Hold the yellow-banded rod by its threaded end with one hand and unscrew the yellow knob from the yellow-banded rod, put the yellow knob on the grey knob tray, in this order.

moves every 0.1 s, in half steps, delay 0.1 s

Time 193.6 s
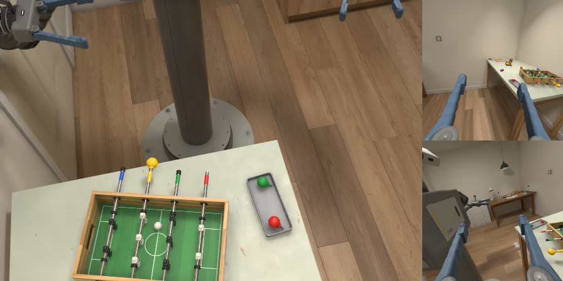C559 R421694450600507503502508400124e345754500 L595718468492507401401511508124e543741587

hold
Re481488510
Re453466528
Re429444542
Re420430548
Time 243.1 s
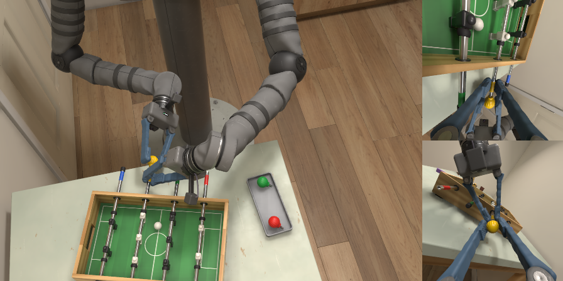C559 R450769391491500400437423506026e378766485 L448769381426567507434426506008e541739445

hold
hold
R500500498500500500500
R500500498500500492510
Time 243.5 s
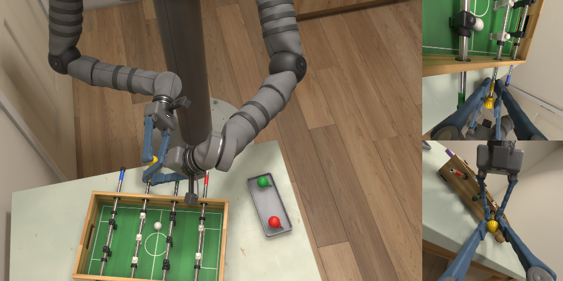C559 R450769391491500400456410504026e377765483 L448769381426567507434426506008e541739445

R500500498495500450509
R500500498491500402500e511518533
R500500500486500368500
R500500500487500356500
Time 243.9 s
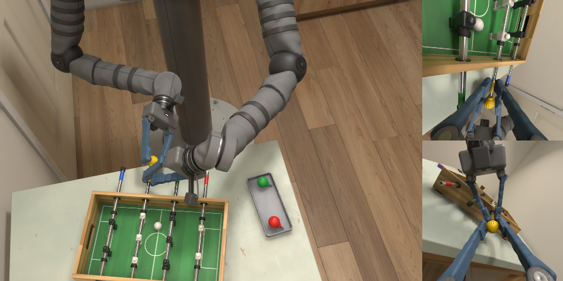C559 R450769391491500400427432507033e378766485 L448769381426567507434426506008e541739445

R500500502485500353500
R502500502485500353500
R500500502484500353500e529522554
R500500502485500353500e530520552
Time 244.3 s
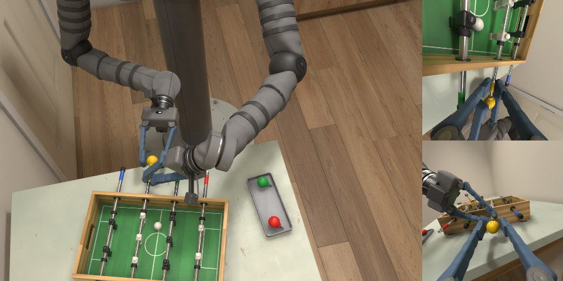C559 R450768391491501400401514509035e383771495 L448769381426567507434426506008e542739445

R500500500485500353500e532518550
R500500500485500353500e538516551
R500500500485502353500e540514552
R500502500485500353500e542512550
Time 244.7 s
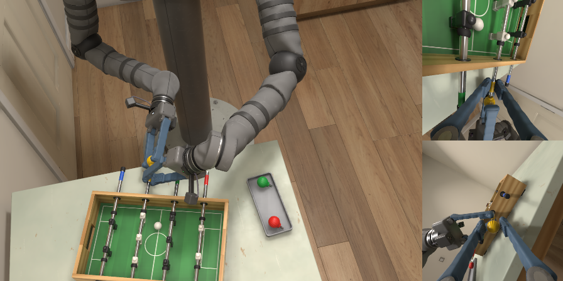C559 R450768391491500400450586505035e388774505 L448769381426567507434426506008e542739445

R500502500485500353500e544510549
R500502502485500353500e544508549
R500500502485500353500e545506545
R500500502485502353500e546504543
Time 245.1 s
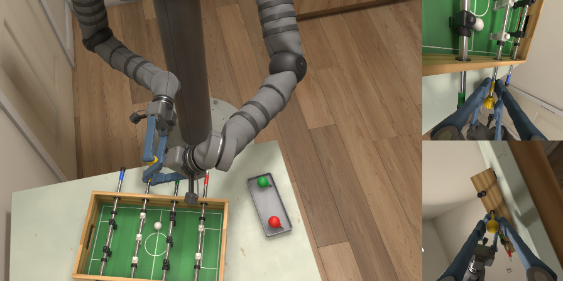C559 R450769391491500400536593497035e396776513 L448769381426567507434426506008e542739445

R500500500485502353500
R500500500485500353500
R500500500485500353500
R500500500485500353500e546496535
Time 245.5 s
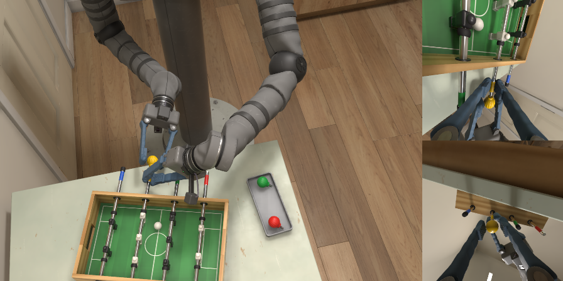C559 R450769391491500400595530491035e404777521 L448769381426567507434426506008e542739445

R500500500485500353500e544496530
R500500500485500353500e543494528
R500500500485500353500e543492528
R500500500486500368465e538492523
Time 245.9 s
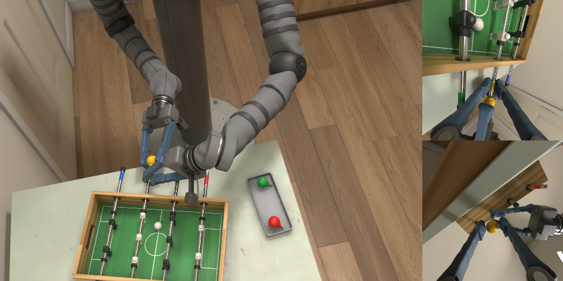C559 R450769391491500400583445492035e412776527 L448769381426567507434426506008e542739445

R498500500494500452500e512498509
R500500500504500546500e485502493
R498500500511500617500e464506478
R500500500513500642500e455508472
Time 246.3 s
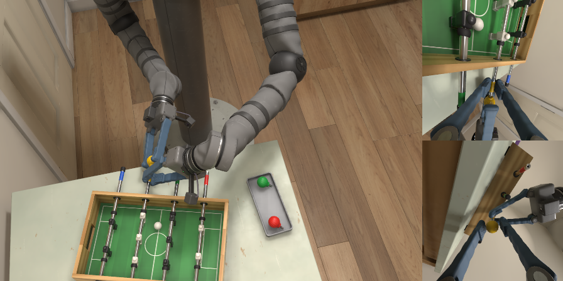C559 R450769391491500400571430494028e416776529 L448769381426567507434426506008e542739445

R502500500515500647500e454506469
R502500500515500647500e452504467
R500500500515500647500e452504465
R500500500514500649500e453502463
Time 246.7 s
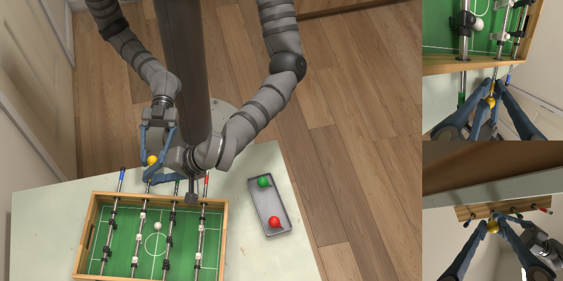C559 R450768391491500400599511491026e408777524 L448769381426567507434425506008e542739445

R500500500514500649500e453500461
R500500500515500647500e454498459
R500500500515500647500e454496457
R500500500515500647500e455494455
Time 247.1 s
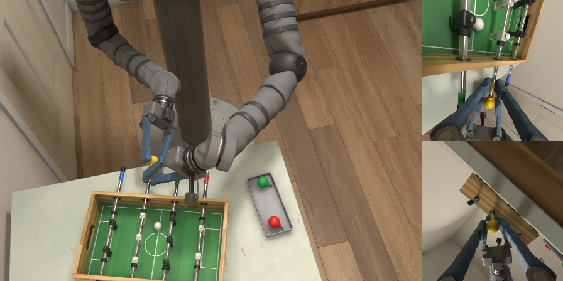C559 R450769391491500400553585495026e400777517 L448769381426567507434425506008e542739445

R500500500514500649500e455492453
R500500500514500649500e456490451
R500500498514500649500e456488449
R500498498515498647500e458486448
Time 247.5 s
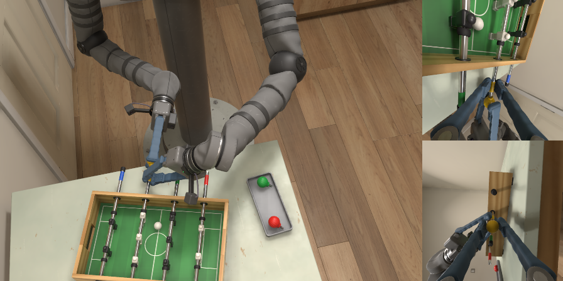C559 R450769391491500400467594503026e392776509 L448769381426567507434425506008e542739445

R500498498515498647500e459482446
R500498500515498647500e461480446
R500498500515498647500e463478445
R500498500515498647500e466476443
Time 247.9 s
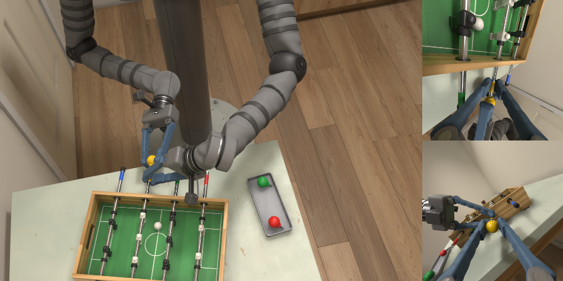C559 R450769391491500400406533509026e385773500 L448769381426567508434425506008e542739445

R500498498515498647500e468474442
R500498498515498647500e472472441
R502498498515498647500e474470441
R500500500514498638500e476470443
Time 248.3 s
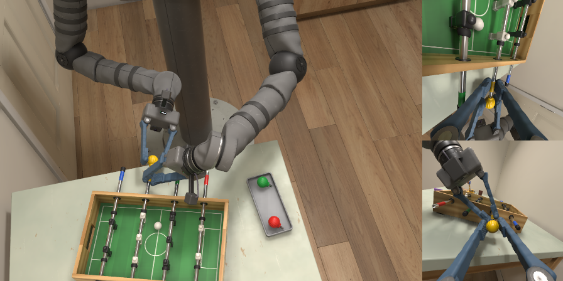C559 R450769391490500400416447508026e380769490 L448769381426567507434426506008e542739445

R502500500509498596500
R500500498505498550500
hold
hold
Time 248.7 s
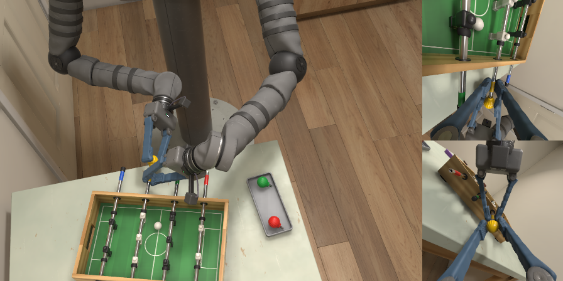C559 R450769391490500400456410505026e377765483 L448769381426567507434425506008e542739445

hold
R502500500497498450510
R502500500492498400500
R502500500488498362500
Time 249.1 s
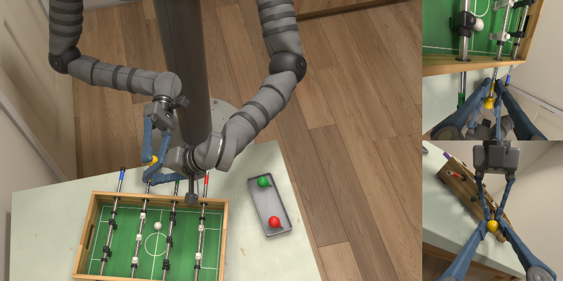C559 R450769391491500400444418506026e377765483 L448769381426567507434426506008e541739445

R502500500485500353500
R502500500486500351500e527526555
R500500502485500353500
R498500502485500353500
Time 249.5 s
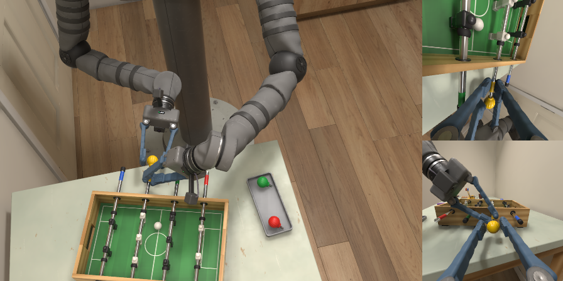C559 R450769391491500400401492509036e382770493 L448769381426567507434426506008e542739445

R500500502485500353500
R500500500485500353500e533518552
R500500500485500353500e534516551
R498500500485500353500e536514549
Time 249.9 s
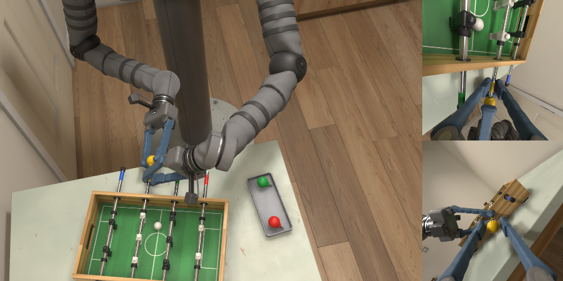C559 R450768391491500400432573507036e387774503 L448769381426567507434426506008e542739445

R500500502485500353500e540512550
R500500502485500353500e543510548
R500502500485500353500e545508547
R500502500485500353500e547506545
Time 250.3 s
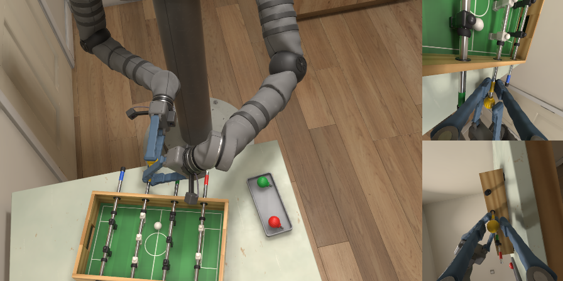C559 R450768391491500400514599499036e394776512 L448769381426567507434426506008e542739445

R500502500485502353500e548504543
R500500500485502353500e546502541
R500500500485500353500e547500537
R500500500485500353500e547498537
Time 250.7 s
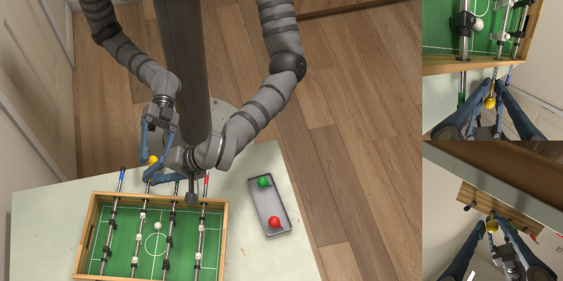C559 R450768391491500400586551492036e402777519 L448769381426567507434426506008e542739445

R500500502485500353500e548496535
R500498500485500353500e546494533
R500500500485500353500e544494530
R500500500485500353500e545492526
